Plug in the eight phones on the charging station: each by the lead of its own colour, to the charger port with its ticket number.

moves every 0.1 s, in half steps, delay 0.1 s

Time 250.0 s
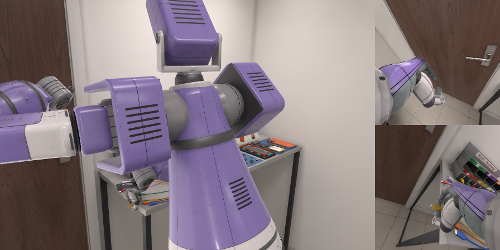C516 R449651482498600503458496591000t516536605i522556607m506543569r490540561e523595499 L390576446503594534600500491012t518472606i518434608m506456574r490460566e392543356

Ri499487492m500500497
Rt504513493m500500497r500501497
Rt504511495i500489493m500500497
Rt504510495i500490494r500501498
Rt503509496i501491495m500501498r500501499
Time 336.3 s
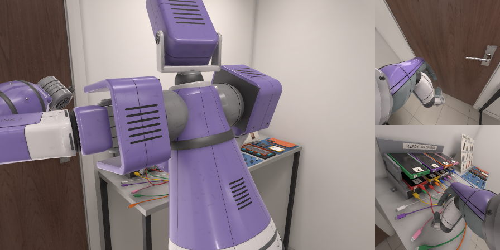C516 R458629509475596509535501593010t518530606i517565608m507544574r490541566e529614469 L390576446503594534600500491012t518472606i518434608m506456574r490460566e392544356

R502520452498466499500e544504496
R499528455498466499500
R493542464499470497500
R489554471499476497500
R489550482498484499500
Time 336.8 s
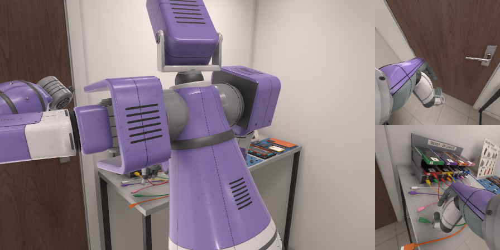C516 R457637498476597501509501600010t518530606i517565608m507544574r490541566e539615468 L390576446503594534600500491012t518472606i518434608m506456574r490460566e392543356

R491538490499488502500
R495520496
hold
hold
hold
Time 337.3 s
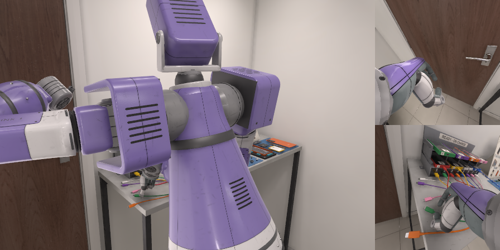C516 R455643496475597499502501600010t518530606i517565608m507544574r490541566e541616467 L390576446503594534600500491012t518472606i518434608m506456574r490460566e392543356

R485510501501502498500
R473522503499504497500
R478524503
R489522502e494500504
R496514501
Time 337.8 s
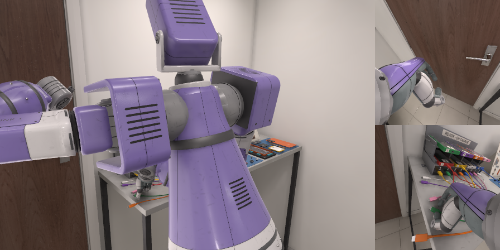C516 R451648497476597499504502600010t518530606i518565608m507544574r490541566e536616466 L390577446503594534600500491012t518472606i518434608m506456574r490460566e392543356

hold
hold
hold
Rt500505500i501495500
hold
hold
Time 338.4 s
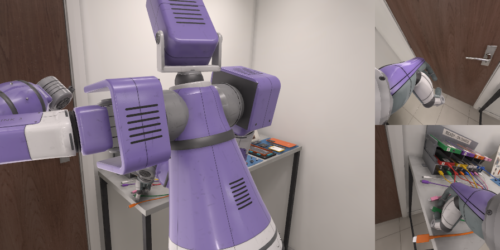C516 R451648497476597499504502600004t518533606i519560607m507544574r490541566e536616467 L390576446503594534600500491012t518472606i518434608m506456574r490460566e392544356

Ri500496500
Ri500496500
Rt500498500i499500500
Rt500501499i500499499m499499499
Rt501504498i501496498m500500497r500500497
Rt501506497i501494497
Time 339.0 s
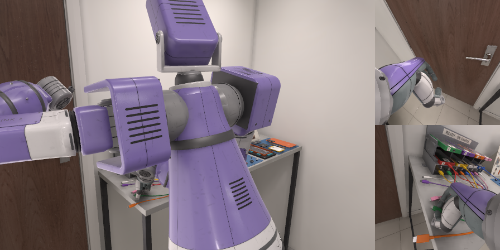C516 R451648497476597499504502600002t518534605i519558607m506544573r490541565e536616467 L390577446503594534600500491012t518472606i518434608m506456574r490460566e392544356

Rm500500497r500500497
Rt500507497i501493497m500500497r500500497
Rm500500497
Rm500500497r500500497
Rm500500497r500501497
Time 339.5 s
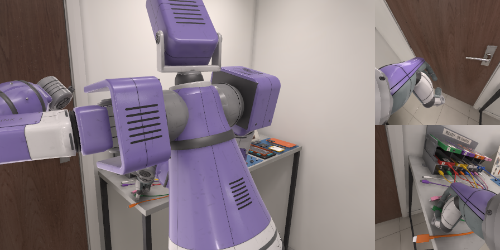C516 R451648497476597499504502600001t518534606i518558607m507544568r490541560e536616467 L390576446503594534600500491012t518472606i518434608m506456574r490460566e392544356

hold
R501492498500496500500m500500497r500501498
R501474496500490500500
R500464494500480500500t500506497i501494497m500500497r500501498
R501470490500472500500t500503499i501496499m500501498
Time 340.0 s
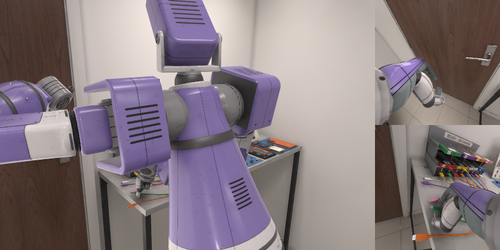C516 R451644496476597498496502600001t518534606i518558607m507544564r490542557e538615468 L390576446503594534600500491012t518472606i518434608m506456574r490460566e392544356

R501480485500466500500t500502499i501497499m500501500r500501500
R501486484500466500500r500500501
R502488482500464500500m500500502
R505492480500464500500t500503499i500496498e530486529
R507494479500466500500
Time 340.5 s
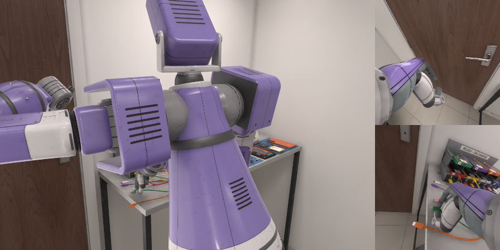C516 R452640491478597491464501593002t518534606i519557608m507545565r490543557e545613475 L390576446503594534600500491012t518472606i518434608m506456574r490460566e392543356

R510496478498466499500
R510498478498466499500
R512500477500464500500
R512500477500464500500
R513502475498464499500
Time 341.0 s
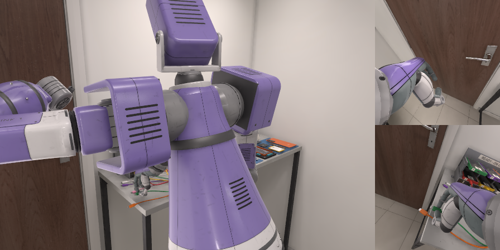C516 R455639484484597483433501575002t518534606i518557608m507545565r490543557e553609481 L390576446503594534600500491012t518472606i518434608m506456574r490460566e392543356

R512502477500466500500
R513504475499466502500
R513504475497464501500
R512504477498466499500e517474531
R514508477500466500500t500504499r500500501
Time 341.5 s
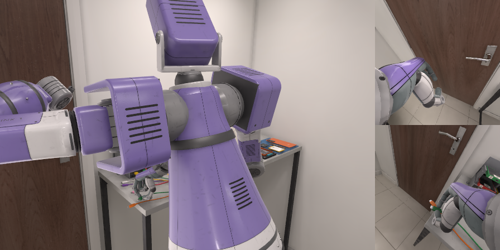C516 R459640477490597479413501549002t518534606i518557608m507545565r490543557e559603487 L390576446503594534600500491012t518472606i518434608m506456574r490460566e392543356

R514512477500466500500
R512518477498468499500
R510522478500472500500
R506526483500480500500
R502528488
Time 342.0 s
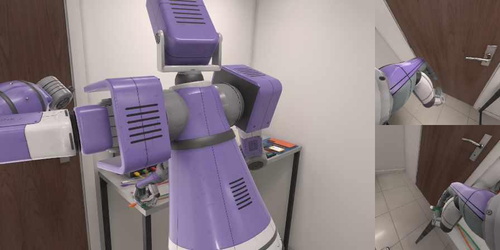C516 R462646471495597477404502527002t517534606i518557608m507545565r490543558e561599491 L390576446503594534600500491012t518472606i518434608m506456574r490460566e392543356

R499522491
R499512496
hold
Ri501495497
Rt500505498i501494497m500500499r500500499
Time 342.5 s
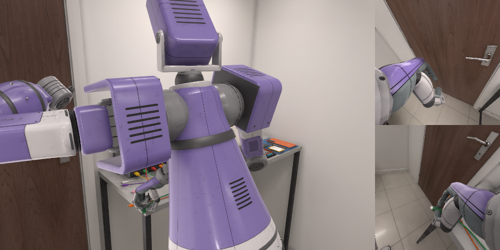C516 R461648470495597477404502527002t517534606i518557608m507545565r490543558e561600490 L390576446503594534600500491012t518472606i518434608m506456574r490460566e392543356

Rt500502499i500497499
Rt500501500i500500501m500500501r500500501
Rt500499500i500501500m500500501r500500501
Rt500498500i500502500
Rt500497500i500502499
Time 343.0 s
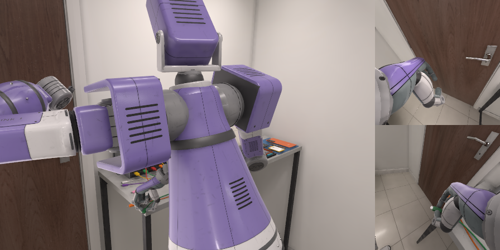C516 R461648470495597477404502527004t517533606i518559608m507545565r490543558e561600490 L390576446503594534600500491012t518472606i518434608m506456574r490460566e392543356

Rt500497500i500503500
Ri499504500m500500501
Rm500499504r500498504
R500502500m500500506r500498506
R499506502t500501500m500500506r500498506
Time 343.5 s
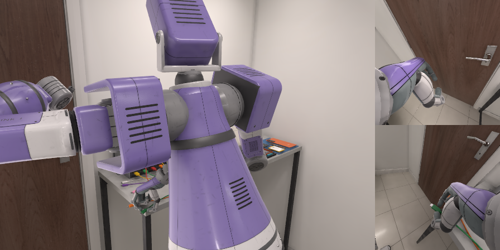C516 R461649470495597477404502527008t517530606i518563608m507544569r490541562e561600490 L390576446503594534600500491012t518472606i518434608m506456574r490460566e392543356

R501506503m500500505
Rr500500502
hold
Ri500499500
hold
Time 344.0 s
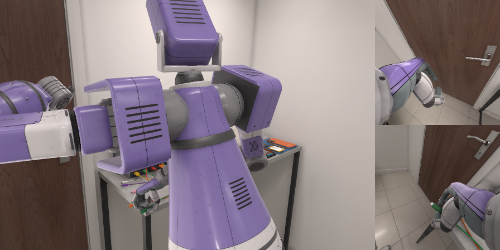C516 R462649471495597477404502527007t517531606i518563608m507544574r490540566e562600490 L390576446503594534600500491012t518472606i518434608m506456574r490460566e392543356

R500500500500506500500
R498500499500516500500
R499500497500524500500
R499500497500528500500
R499500497500526500500
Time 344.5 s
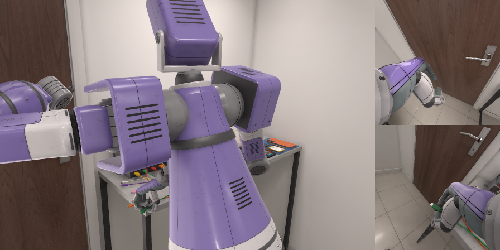C516 R461649471491597478410502544007t518531606i518563608m507544574r490540566e562604484 L390576446503594534600500491012t518472606i518434608m506456574r490460566e392543356

R501502498500520500500
R500500500502512501500
hold
hold
hold
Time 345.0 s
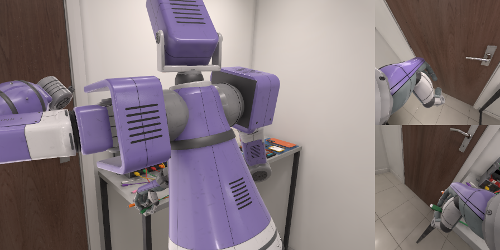C516 R461649471489597479414501551007t518532606i518563608m507544574r490540566e562606481 L390576446503594534600500491012t518472606i518434608m506456574r490460566e392543356

Rt500504500i501495500
hold
Rt500504500i501495500
Rt500499500i500499499
Rt500502498i500496497m500500499r500500499
Rt501506496i501493495m500500497r500500497
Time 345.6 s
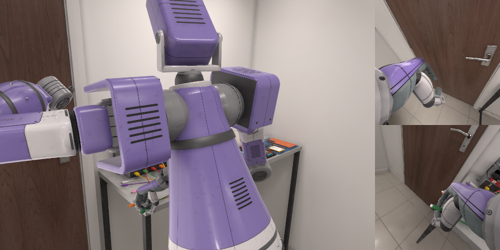C516 R461649471489597479414501550002t517534606i518558607m507544573r490540565e562606481 L390576446503594534600500491012t518472606i518434608m506456574r490460566e392543356

Rt501509495i502491495
Rm500500497r500500497
Rt501508496i501491496m500500497r500500497
Rt501508497m500500497
Rm500500497r500501497
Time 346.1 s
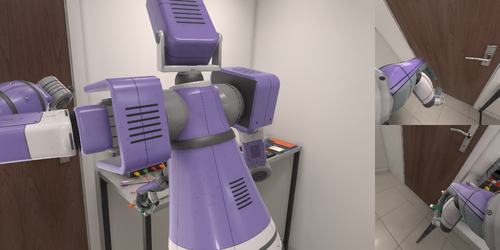C516 R461649471489597479414501550000t517535605i519557607m507544569r490540561e562606481 L390576446503594534600500491012t518472606i518434608m506456574r490460566e392543356

Rm500500497r500501497
hold
R499490502500502500500m500500497r500501498
R498470506500508500500
R497460516500518500500
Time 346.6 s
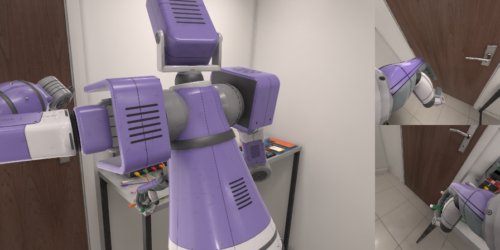C516 R461645471488597479416501554000t517535605i518557607m507544564r490542557e562606481 L390576446503594534600500491012t518472606i518434608m506456574r490460566e392543356

R495460526500528500500m500501498r500501499
R493464532500536500500
R493466533500538500500e474514489
R493466533500538500500
R493468533500536500500
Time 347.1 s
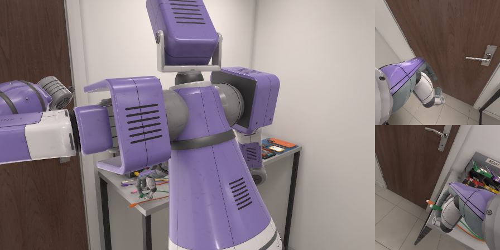C516 R459636479482597483436501577001t517535605i518557607m507545562r490543556e557609478 L390577446503594534600500491012t518472606i518434608m506456574r490460566e392544356

R493466533500536500500
R493468532501536498500
R493468533501538498500
R493468533500538500500
R492470535500538500500
